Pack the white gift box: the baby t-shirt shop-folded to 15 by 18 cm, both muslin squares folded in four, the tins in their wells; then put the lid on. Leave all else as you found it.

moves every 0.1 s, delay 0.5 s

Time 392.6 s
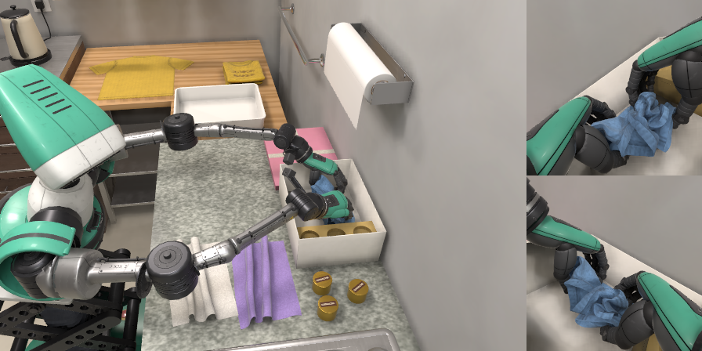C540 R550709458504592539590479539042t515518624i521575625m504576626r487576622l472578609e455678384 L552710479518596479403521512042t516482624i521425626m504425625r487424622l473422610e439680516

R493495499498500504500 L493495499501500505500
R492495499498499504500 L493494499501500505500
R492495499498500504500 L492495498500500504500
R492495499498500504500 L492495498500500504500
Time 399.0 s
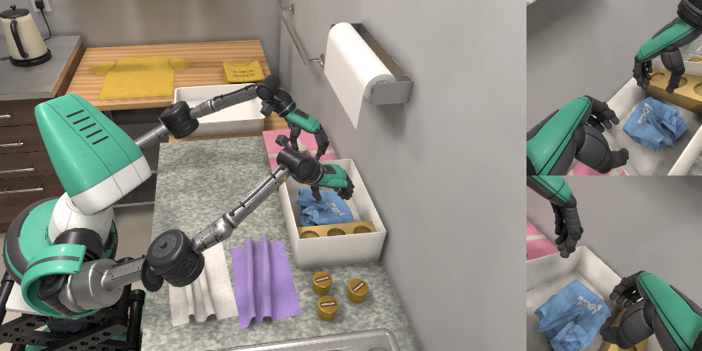C540 R547689455510598516591484539042t515518624i521575625m504576626r487576622l472578609e457675389 L535680490510598483404514525042t516482624i521425626m504425625r487424622l473422610e437677528

R505523505498503502500
R505522503498503503500
R503520503499502503500
R502515502499501502500
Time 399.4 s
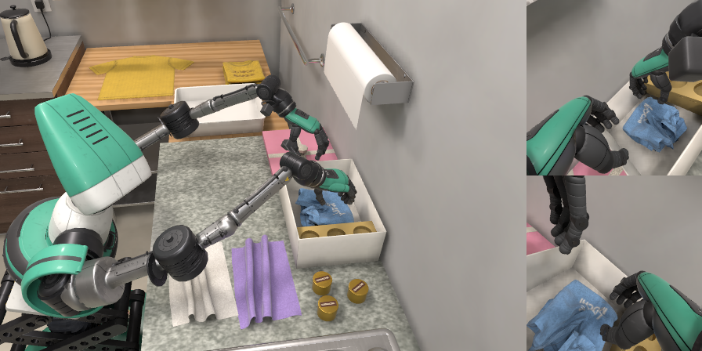C540 R551697459511598513593485533042t515518624i521575625m504576626r487576622l472578609e458678395 L535680490510598483404514525042t516482624i521425626m504425625r487424622l473422610e437677528

R501510500
R500504500499500501500
hold
R499500501500500500500
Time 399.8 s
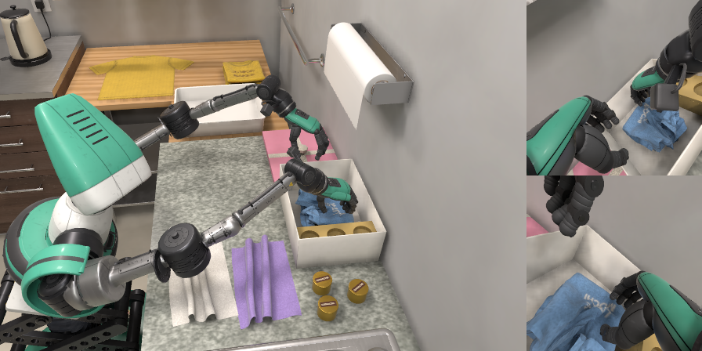C540 R553707461508599510595489529042t515518624i521575625m504576626r487576622l472578609e459682400 L535680490510598483404514525042t516482624i521425626m504425625r487424622l473422610e437677528

hold
hold
hold
R500503500500500501500
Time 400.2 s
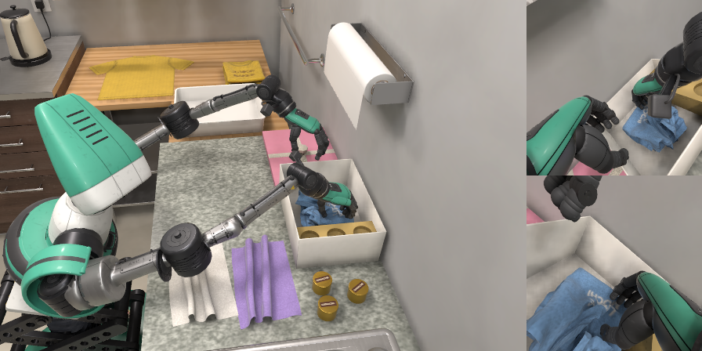C540 R554711461506599509595492529042t515518624i521575625m504576626r487576622l472578609e459684403 L535680490510598483404514525042t516482624i521425626m504425625r487424622l473422610e437677528

R500506500500500502500
R500509500499500503500
R500509500499500503500
R500509500499500502500
R500507500499500502500
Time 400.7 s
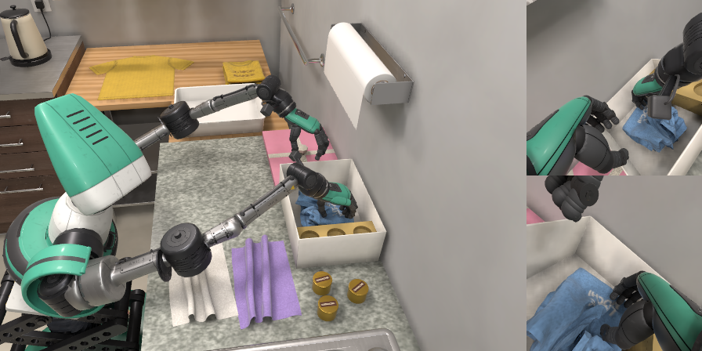C540 R554711461506599509595492528042t515518624i521575625m504576626r487576622l472578609e459684403 L535680490510598483404514525042t516482624i521425626m504425625r487424622l473422610e437677528

R500505500
hold
hold
R500503500t501496501i500503500m501502500r500503500l501503500
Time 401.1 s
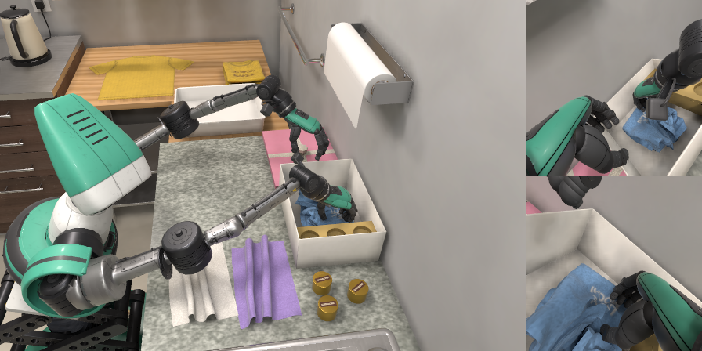C540 R553714461502600508596496529042t515518624i521575625m504576626r487576622l472578609e459686406 L535680490510598483404514525042t516482624i521425626m504425625r487424622l473422610e437677528

R499502500500500501500t501489500i500508500m501509499r500508500l501506500
Rt501481500i500513500m501517499r500513500l500513499
R499502500499500502500t501472499i500516500m500523498r500517500l500515498
R498502500t501468497i500518500m500527498r500518500l500516495
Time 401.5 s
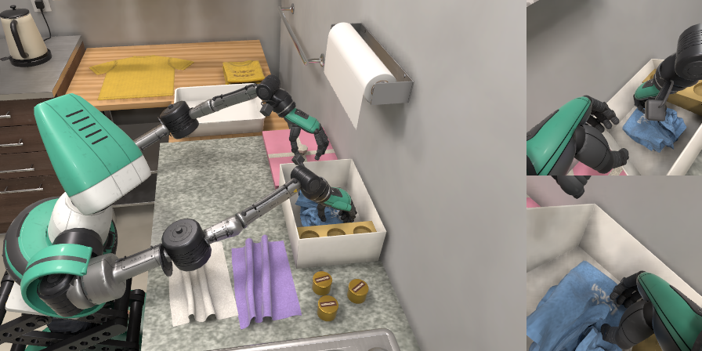C540 R553716461500600507596498529041t515519624i521575625m504576626r487576622l472578609e458687408 L535680490510598483404514525042t516482624i521425626m504425625r487424622l473422610e437677528

R497501500499500501500t501467492i500517499m500528496r500517500l500513494
R497500498500500501500t501477492m500510500r500509500l499509495
R498499499500500501500t501488494i500505499m500498502r500506499l500504498
R498499499500500501500t500498498m500492503l500502499
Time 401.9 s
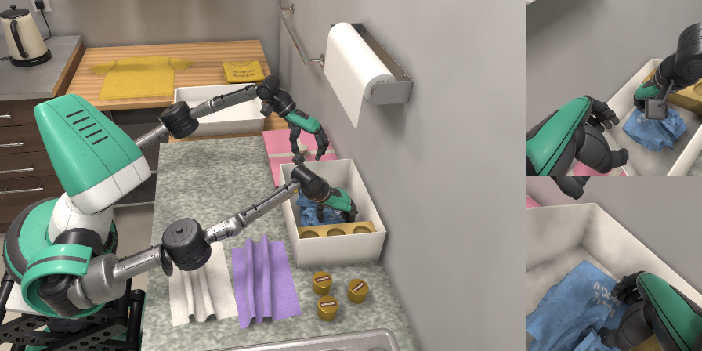C540 R553716461499600507596499529061t515510624i521586626m505587625r487586622l472588609e458687409 L535680490510598483404514525042t516482624i521425626m504425625r487424622l473422610e437677528

R497499500499500502500t500503501
R497498498t502507504r500501500
R495498500500500501500t501509505
R496499498500500501500t500508504
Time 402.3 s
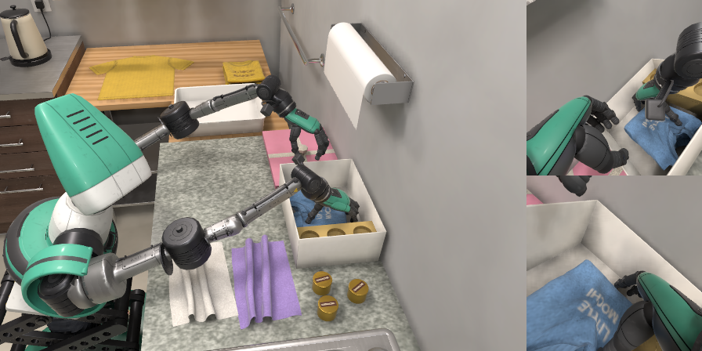C540 R552716460497600506596501529096t517476618i521605624m504613623r487604622l472603603e458687410 L535680490510598483404514525042t516482624i521425626m504425625r487424622l473422610e437677528

R496499498499500502500t497507503
R496499499t497505502
R496499500500500501500t497504501
R496499498500500501500
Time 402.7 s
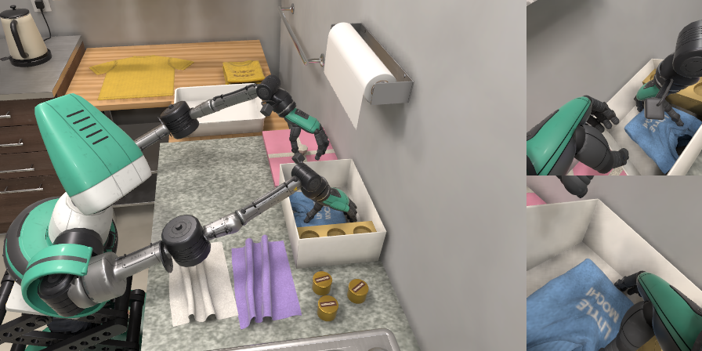C540 R551716460494600505596504529096t517480620i521605625m504607625r487607621l472604602e458686411 L535680490510598483404514525042t516482624i521425626m504425625r487424622l473422610e437677528

R496498498
R496499499500500501500e500495495
R497499499
R497498499t500499500
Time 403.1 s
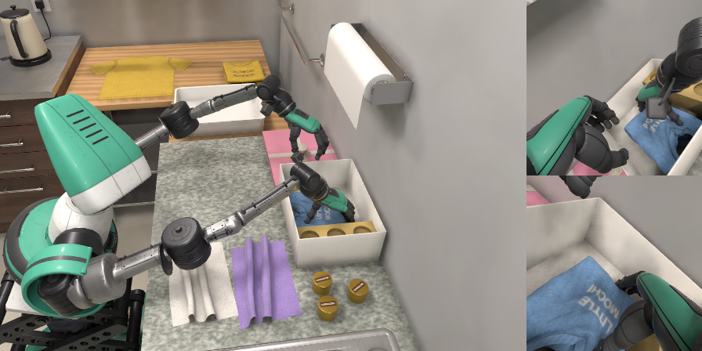C540 R549716460492600505596506529096t515488623i521605625m504607625r487607621l472604602e458686409 L535680490510598483404514525042t516482624i521425626m504425625r487424622l473422610e437677528

R497500499t501498500
R498500499
hold
R499499500
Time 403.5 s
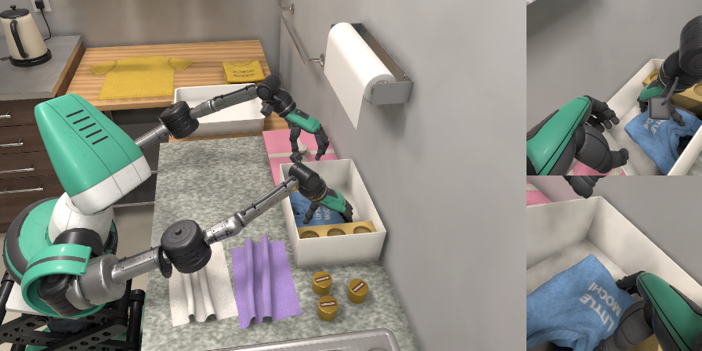C540 R547715459491599505596507528096t514490623i521605625m504607625r487607621l472604602e459685406 L535680490510598483404514525042t516482624i521425626m504425625r487424622l473422610e437676528

hold
hold
hold
R501496500500500499500t500506501i500495501m500494500r500494500l500496502
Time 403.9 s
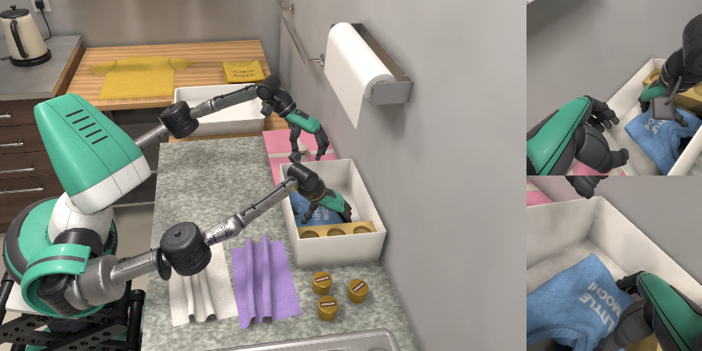C540 R547715459491599505596508528096t515488623i521605625m504607625r487607621l472604602e459684403 L535680490510598483404514525042t516482624i521425626m504425625r487424622l473422610e437676528

R501491500501500497500t500508501i500495501m500489500r500489500l500493504
R501485500502500495500t500508501i500496500m500495500r500495500
R500479499502500494500i500501499m499495500r500495500
R499474499502499493500
R498471498503498494500
R498470496503498495500
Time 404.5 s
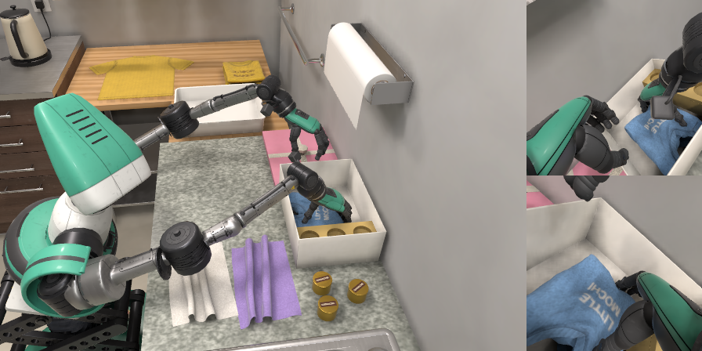C540 R547714459492600505596507529096t515491624i521601626m505604625r487604621l472602603e459684403 L535680490510598483404514525042t516482624i521425626m504425625r487424622l473422610e437676528

R497472496502498496500
R496474495502498497500t500509501m500497500
R495476493502497498500t501526501i500496501m500493500
R493477489502496498500t500499500i500504498m501500500e496489485
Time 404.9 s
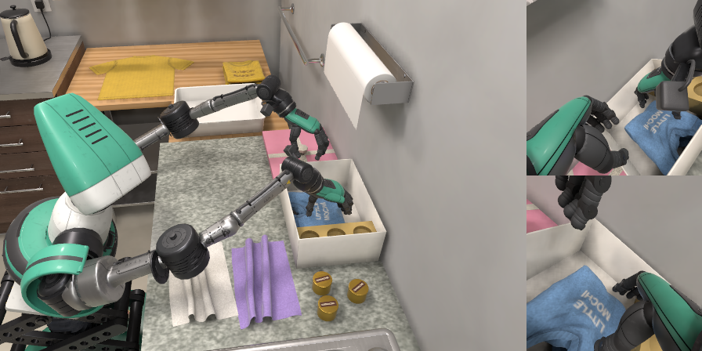C540 R547705459501600508596497529084t515497624i521595627m504597625r487597621l472597606e458680398 L535680490510598483404514525042t516482624i521425626m504425625r487424622l473422610e437676528

R491478485501496498500m500502500
R489480481501496499500
R487482479501496499500
R487484479501496499500
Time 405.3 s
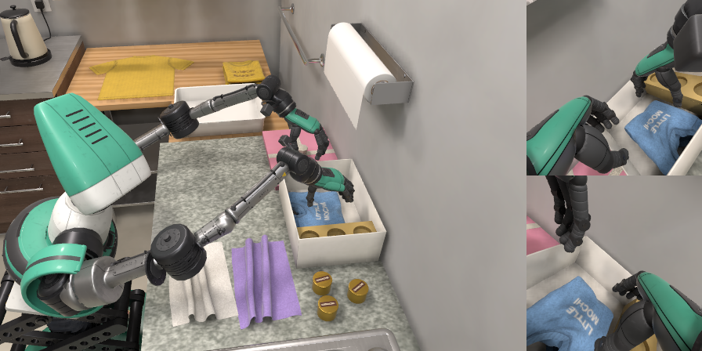C540 R546694457506599511594491532082t515499625i521595627m504596625r487596621l472597606e457676394 L535680490510598483404514525042t516482624i521425626m504425625r487424622l473422610e437676528

R488486480501496500500i501505498
R490490484501497500500t500512501i500503499m500497500
R493494489500498500500t501526500i500496501m500493500
Rt501533498i500491501m500491500
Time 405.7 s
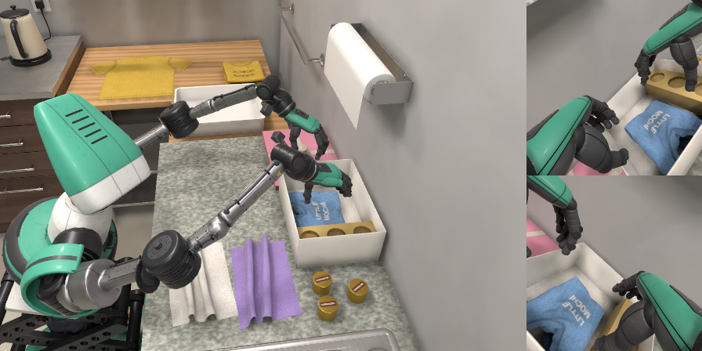C540 R542684450508599514592487538081t515499625i520595627m504595625r487596621l472597606e455672386 L535680490510598483404514525042t516482624i521425626m504425625r487424622l473422610e437676528

R499499499t500489499i501506498m500503500
Ri501508497m500507500
Ri500507497
B500499500
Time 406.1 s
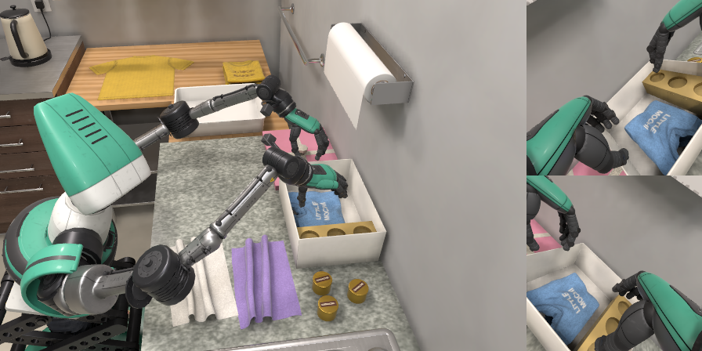C540 R537679442509598515590486542075t515504625i521594627m504594625r487596621l472597606e453671376 L535680490510598483404514525042t516482624i521425626m504425625r487424622l473422610e437676528

B497494500
B491486500
B485476501
L497496496 B480467501
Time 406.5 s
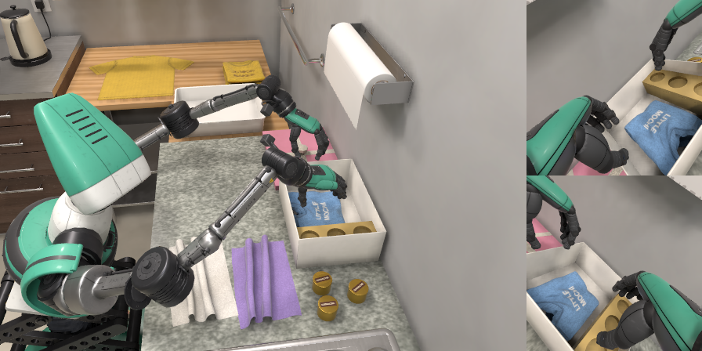C540 R537679442508599515589486542072t515507626i521595627m504593625r487596621l472597606e453671374 L535680490510598483404514525042t516482624i521425626m504425625r487424622l473422610e437676528

B475460501
B472456501
B471454501
B471454501
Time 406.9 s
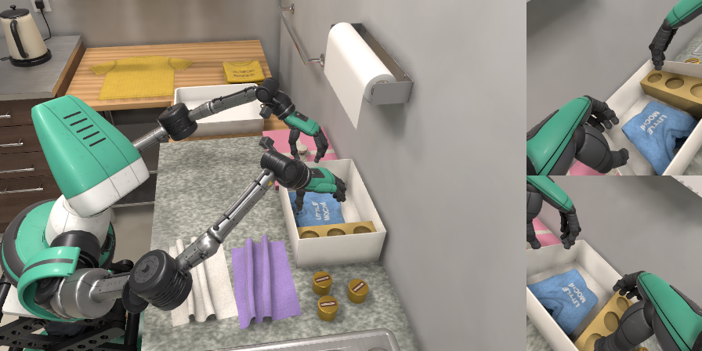C540 R536679440508599515590487543083t515498625i521596625m504596625r487596621l472597606e452671371 L535681488510598483404514524042t516482624i521425626m504425625r487424622l473422610e436676525

B473456501
B476461501
B480468500
B485476500
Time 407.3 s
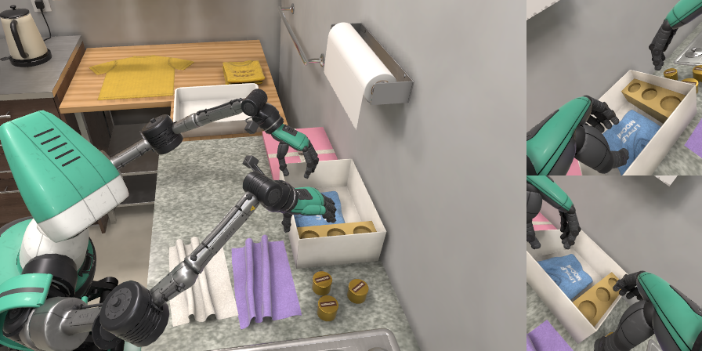C540 R526679419508599515589486543083t515498625i521596625m504596625r487596621l472597606e444671354 L524680467510598483404514524042t516482624i521425626m504425625r487424622l473422610e427676507

B492486500
hold
hold
hold
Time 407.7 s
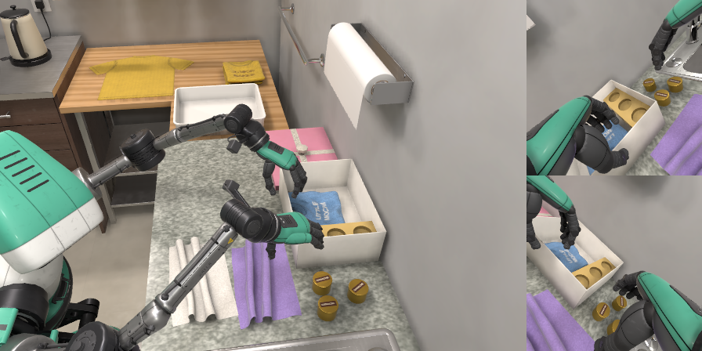C540 R518679399508598515589486543083t515498625i521596625m504596625r487596621l472597606e435671334 L515680447510598483404514524042t516482624i521425626m504425625r487424622l473422610e418676487

hold
hold
hold
hold
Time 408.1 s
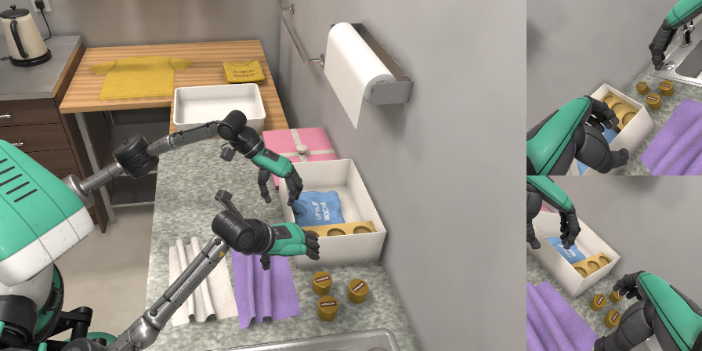C540 R515679394508598515589486543083t515498625i521596625m504596625r487596621l472597606e432671327 L513680442510598483404514524042t516482624i521425626m504425625r487424622l473422610e415676480

hold
R500500500 L500500500
Re499498499 Le499498501
hold
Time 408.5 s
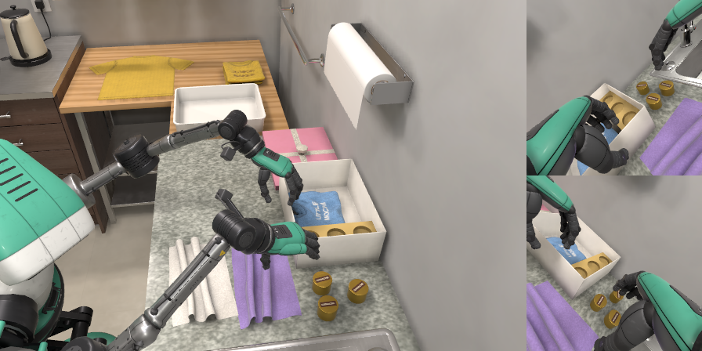C540 R515679394508599515589486543083t515498625i521596625m504596625r487596621l472597606e432671327 L513680442510598483404514524042t516482624i521425626m504425625r487424622l473422610e415676480

R499500500e497493497 L499500500e497494502
Re497492497 Le496493502
Re496489497 Le495490502
Re497490497 Le496491501
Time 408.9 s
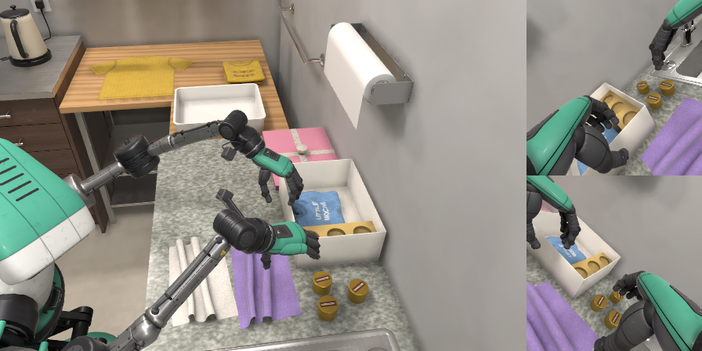C540 R516679394508599515589486543083t515498625i521596625m504596625r487596621l472597606e432671327 L514680442510598483404514524042t516482624i521425626m504425625r487424622l473422610e415676480

R500501500e496488497 Le495489501
Re495486498 Le494487501
Re496489498 Le495490500
Re495486498 Le494487499
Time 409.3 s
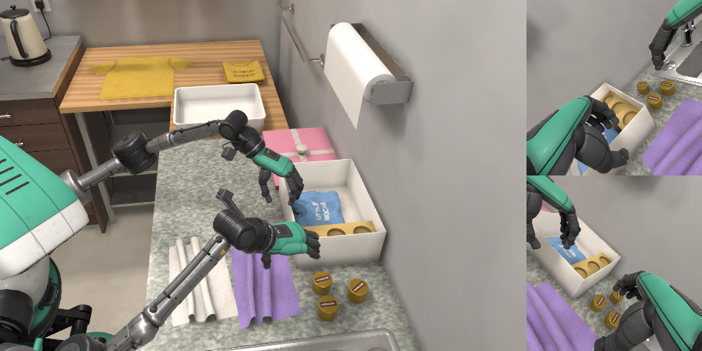C540 R516679394508599515589486543083t515498625i521596625m504596625r487596621l472597606e431668326 L514680443510598483404514524042t516482624i521425626m504425625r487424622l473422610e414674481

Re494482499 Le493484499
Re495486500 Le494487498
Re495487500 L499502500e495488498
Re495485501 Le494486497
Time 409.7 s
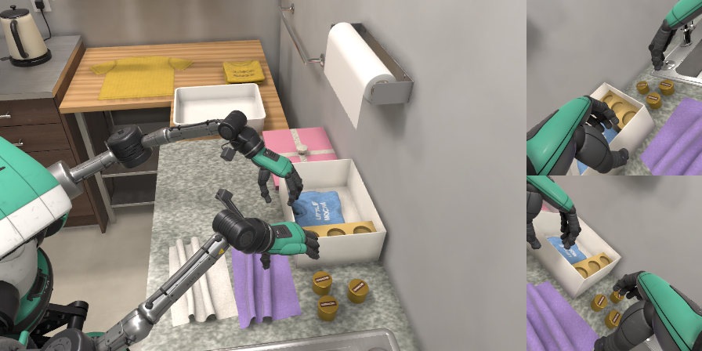C540 R515679394508599515589486543083t515498625i521596625m504596625r487596621l472597606e429663325 L513680442510598483404514524042t516482624i521425626m504425625r487424622l473422610e411669481

Re495485501 Le495486496
Re495485502 Le495486495
Re495486502 L499500500e495486495
R500499500e495485503 Le495485494
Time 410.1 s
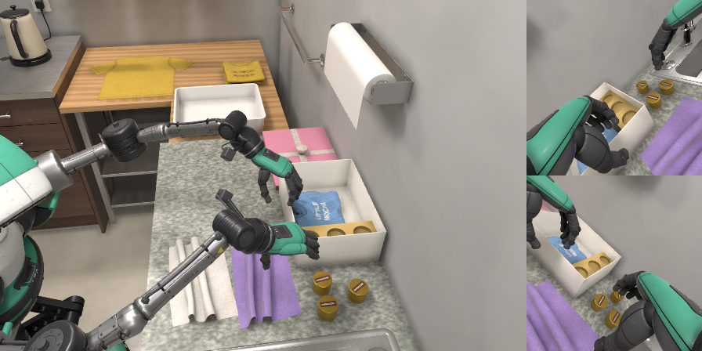C540 R515679394508599515589486543083t515498625i521596625m504596625r487596621l472597606e427657325 L513680443510598483404514524042t516482624i521425626m504425625r487424622l473422610e409663480

Re495485503 L500500500e495485493
Re495486503 Le496486493
Re496489503 L499499500e496489493
R500499499e496491503 Le497491494
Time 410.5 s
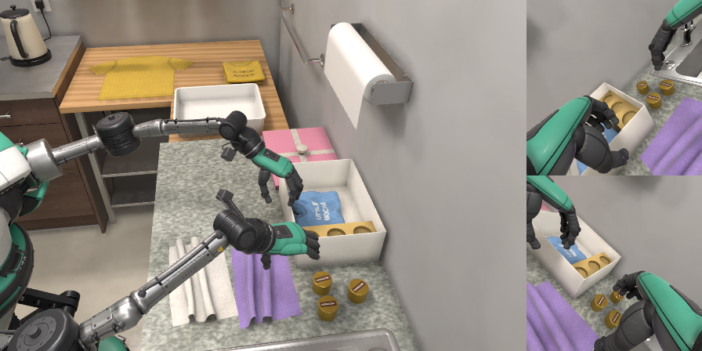C540 R515679394508599515589486543083t515498625i521596625m504596625r487596621l472597606e424650325 L513680443510598483404514524042t516482624i521425626m504425625r487424622l473422610e407657479

R499498500e497491502
Re498494502 L500500499e499494496
Re498495501 Le499494497
L500497500
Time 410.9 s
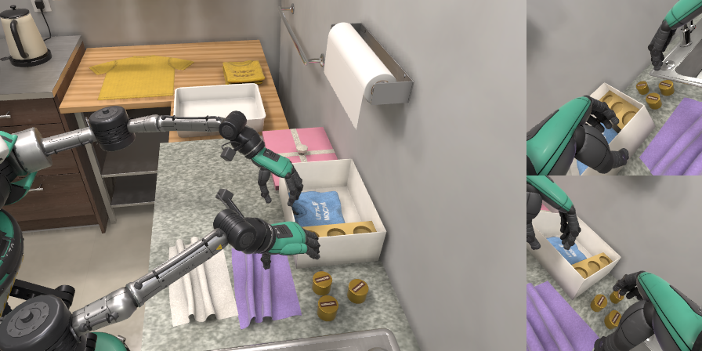C540 R515679394508599515589486543083t515498625i521596625m504596625r487596621l472597606e422644327 L513680442510598483404514524042t516482624i521425626m504425625r487424622l473422610e405650476

R500497500e499497501 Le499497499
hold
L500497500
hold
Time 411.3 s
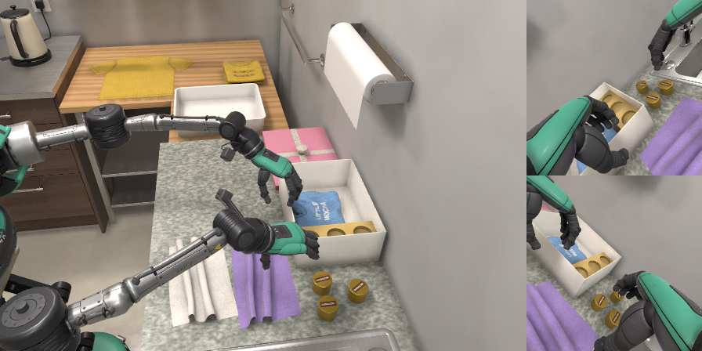C540 R515679394508599515589486543083t515498625i521596625m504596625r487596621l472597606e421640328 L513680442510598483404514524042t516482624i521425626m504425625r487424622l473422610e404647473

hold
hold
R494498499500501500500t500496500i500504500m500504500r500504500l500503499 L494498499500499500500t499504500i500496500m500496501r500496500l500496500
R487498499499502500500t500494500i500505500m500505500r500505500l500504498 L486498497501498500500t499510500i500490500m500490501r500490500l500492500
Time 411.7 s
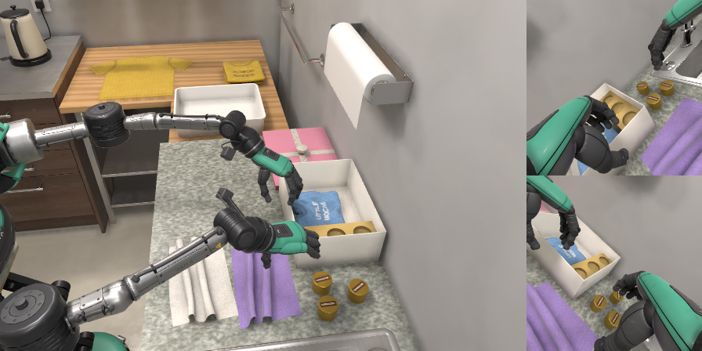C540 R515679394508599515589486543083t515498625i521596625m504596625r487596621l472597606e420639328 L513680443510598483404514524042t516482624i521425626m504425625r487424622l473422610e403645473

R478499499498502500500 L477499495502497501500t500515500i500485500m500486500r500485500l500487499
R470500499498503501500 L469499493503496502500t500517500i500483500m500483500r500483500l500486497
R466501498498504501500 L464500492503495502500t500517500i500486500m500483500r500483500l500486495
R464502498497504502500e490487480 L462501491503495502500i500489500e481487527
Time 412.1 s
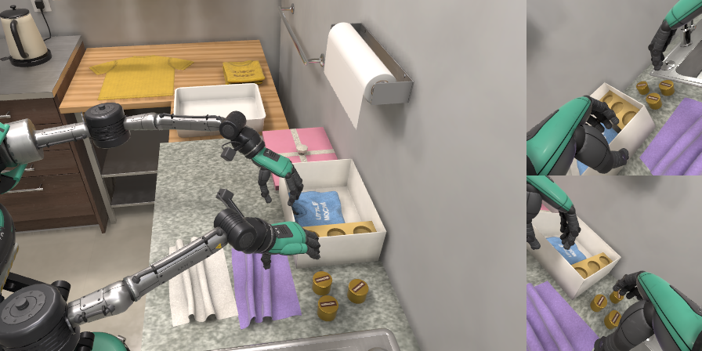C540 R515679394508599515589486543083t515498625i521596625m504596625r487596621l472597606e421639328 L513680442510598483404514524042t516482624i521425626m504425625r487424622l473422610e403646472

R464504499497503502500e491487483 L461501491503495502500
R465504499497503502500 L462501491503495503500
R465506499497504502500 L463504491503495503500
R466509499497504502500 L463508492503495503500
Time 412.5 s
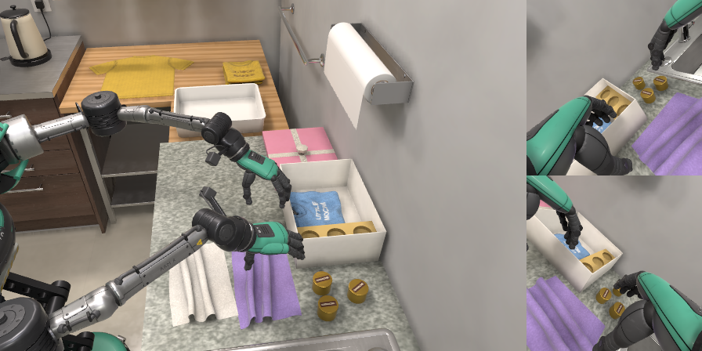C540 R505679394508599512591488539093t515492624i521601625m504601625r487601621l472601604e418636320 L503680440510599487403512519076t515499625i521407626m504407626r487407622l473406607e398644484

R466511499497503502500 L464510492503495503500
R467512499497503502500e494494492 L465512491503495503500
R469513500498503502500 L467514491503496502500
R473513500498503502500 L470514493503497502500
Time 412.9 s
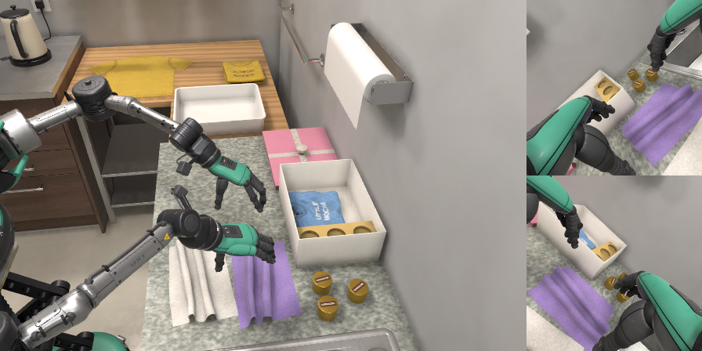C540 R490681393507599508593491534094t515492624i521601625m504601625r487601621l472601604e414631312 L486681436508599492401509511093t515507624i521399626m504399626r487398622l473399604e391639494

R479511500498502502500 L478511494502497502500
R486508499 L486508496501498502500e499496500
R493504500 L493504498e499495500
R498501500499500500500 Le500499500
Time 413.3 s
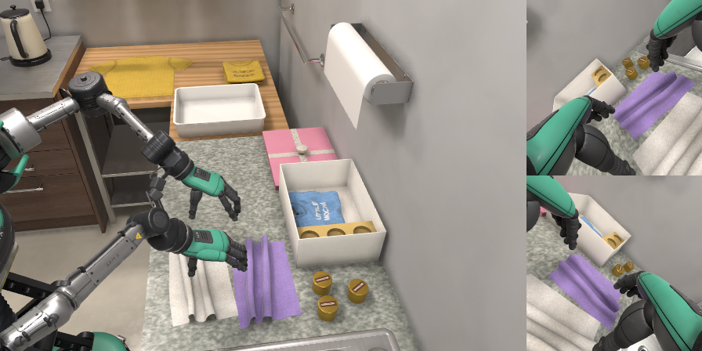C540 R475687392505600504595494529094t515492624i521601625m504601625r487601621l472601604e411629307 L470686433506600497400506504093t515507624i521399626m504399626r487398622l473399604e386638499

hold
hold
hold
L499499500
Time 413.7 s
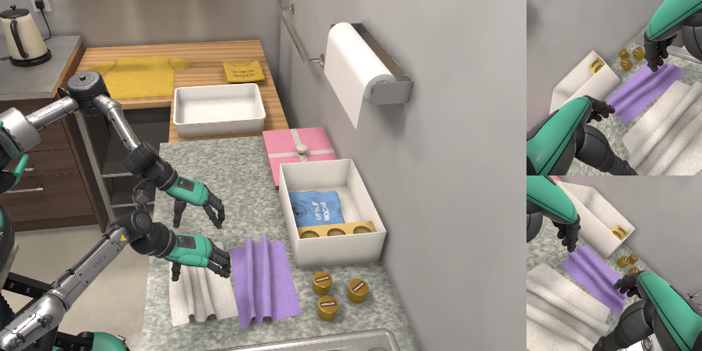C540 R467691392504600502596496527094t515492624i521601625m504601625r487601621l472601604e410629306 L462691431504600500400504500093t515507624i521399626m504399626r487398622l473399604e385638501

Lt500501500i500498499
Lt500508498i500491496m500495498r500498499l500499500
Lt501518492i500481490m500485493r500490495l499494497
Lt501524485i500473483m500478488r501484492l498488492
Lt499521485i500477483m500478486r501475485l498480485
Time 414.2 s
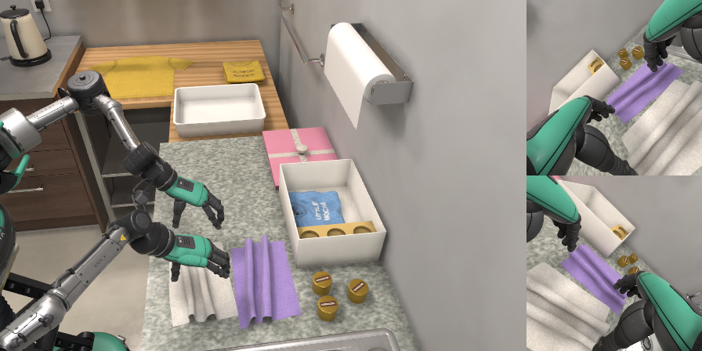C540 R467691392504600501596496527094t515492624i521601625m504601625r487601621l472601604e411629306 L462691431504600500400504501093t515507624i521399626m504399626r487398622l473399604e385638501

Lt499513489m500485489l498480482
Lm500492494r500488491
hold
Lt501500499r500498498l499497497
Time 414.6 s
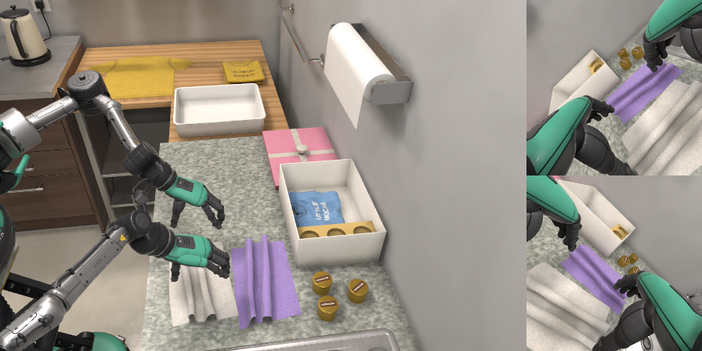C540 R467691392504600501596496527094t515492624i521601625m504601625r487601621l472601604e411629306 L462691431504600500400504501096t515511623i521397625m504396625r487397621l473400604e385638501

Rt500499500i500502500
Rt500492497i500510496m500506498r500503499
Rt500482492i500519490m500516493r500511496l499505497
Rt501477486i500522487m500520490r500521490l499512492
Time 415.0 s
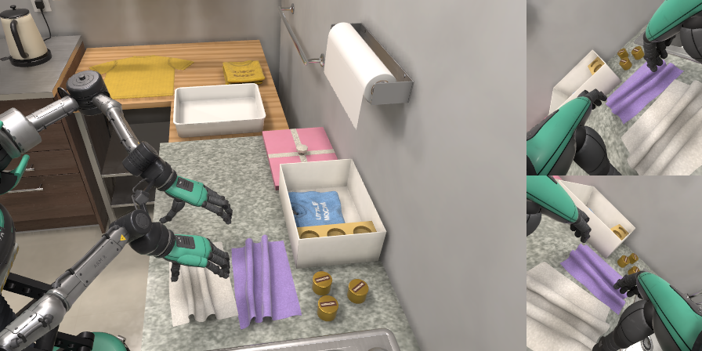C540 R467691392504600501596496527094t515492624i521601625m504601625r487601621l472601604e411629306 L462691431504600500400504501096t514536607i521371607m504371609r488371606l470377586e385638501

Rt500480486i500519486m500519488r500522487l498519485
Rt498488489i500511490m500513490l498519483
Rt497495495m500510493r500510493
Rr500506495l499506493
Rt501499499
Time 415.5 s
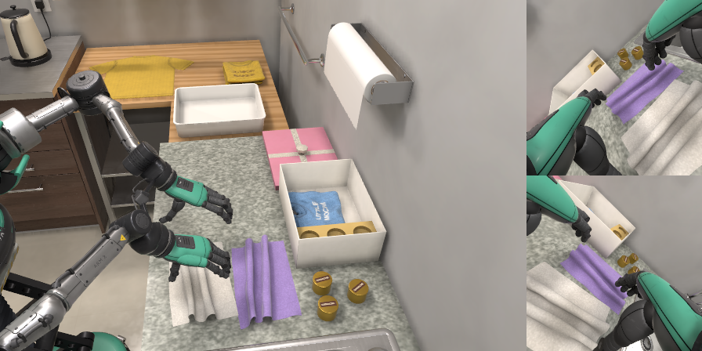C540 R467691392504600501596496527096t515484621i521610622m504607623r487605620l472602604e411629306 L462691431504600500400504501096t516536606i521371607m504370609r488369604l470376585e385638501

R500500500501500500500t502504504i500495505m501493505r500493506l502494507 Lt499495505i500505505m500506505r500506505l502506506
R500500499501500501500t502511509i500489510m501487510r500488510l503490511 L499500501499500500500t500489509i500511509m500511509r500511510l502510511
R500501498502499501500t501512509i500489509m500487509r500488510l502489511 L499501501498500500500t500489509i500511510m500512510r500511510l502512511
R500502498503498501500t500510507i500487509m500488509r500488508l501489509 L499502502496500500500t500491507i500512509m500512509r500512509l500512509
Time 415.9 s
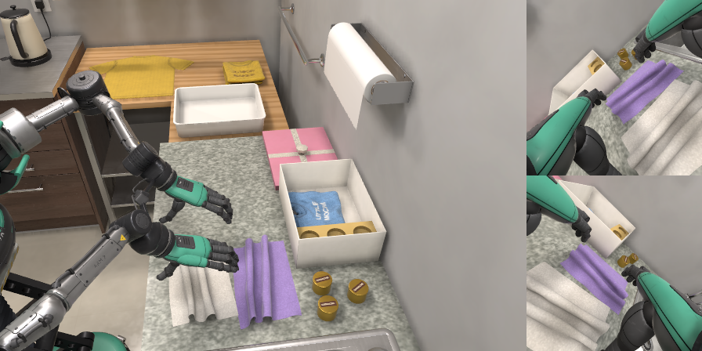C540 R467691392504600501596496527096t514465607i521629607m503628610r487627607l470623586e411629306 L462691431504600500400504501096t516536606i521371607m504370609r488369604l470376585e385638501

R500503497504498502500t500506503i500487508m500488507r500487508l500489508 L498503503495500501500t500494504i500513508m500513508r500513508l500511508
R500504496505499502500t500504502i500488507m500489506r500487506l500490507 L497504503495500501500t500496503i500515508m500513506r500514507l500510507
R500505496505499502500t500503502i500488506m500488504r500488503l500490506 L497505503495499501500t500496502i500514505m500513503r500513504l501509505
R500506497505499502500t500505503i500488503m500489502r500488501l501492504 L496506502495499501500t500495503i500512503m500512502r500512502l501508504
